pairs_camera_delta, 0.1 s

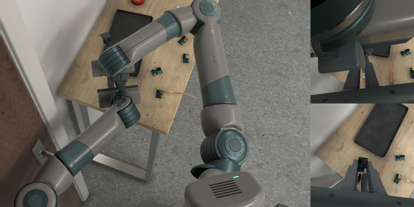R -149 -110 1343, -13 3 99, 98 -12 13, 24. L -146 -79 1329, -24 -41 88, 97 -12 20, 11. Camera 1313, 7 -44 -89

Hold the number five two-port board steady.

R: position x=-1 y=+1 z=-4 rotation rx=-0.4 ry=-0.1 rz=+0.0 grip=-24 | L: position x=-3 y=+0 z=+4 rotation rx=-0.2 ry=+2.8 rz=-0.3 grip=-11
